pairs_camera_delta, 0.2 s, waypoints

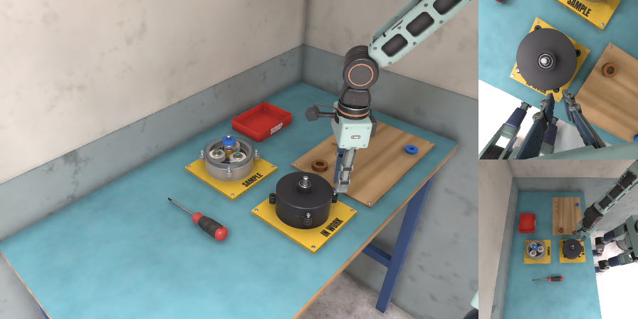R 234 47 969, 1 79 61, -1 -61 79, 21. Base. Camera 1583, -1 -80 -60

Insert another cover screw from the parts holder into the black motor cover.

position x=+8 y=-29 z=+9 rotation rx=+0.1 ry=+5.1 rz=+3.8 | base forward=+0 left=+0 turn_left=+0.0
